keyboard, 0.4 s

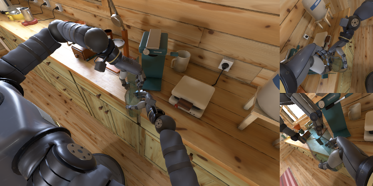R -36 502 400, -83 42 37, 41 0 91, 70, tips 15 2 124, 21 86 125, 4 88 125, -12 91 121, -28 85 110. L -31 403 396, 0 100 0, -100 0 -6, 35, tips 15 -20 124, 21 -71 126, 4 -69 125, -12 -64 122, -28 -65 109. Camera 630, 0 75 66, 100 0 0

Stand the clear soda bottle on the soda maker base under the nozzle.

R> x15 L> z7 thumb -1 22 4 index 1 -17 3 middle 0 -8 2 ring 0 -4 0 little 0 -4 0
